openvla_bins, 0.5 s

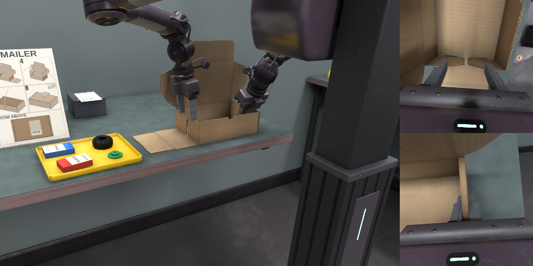R 156 -69 1281, -30 63 71, 85 -16 50, 9. L -41 -67 1129, 8 89 45, 52 34 -78, 72. Base. Camera 447, 4 -93 -37

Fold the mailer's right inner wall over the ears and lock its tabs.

127 142 134 129 129 128 19 128 128 128 128 128 128 168 128 128 128
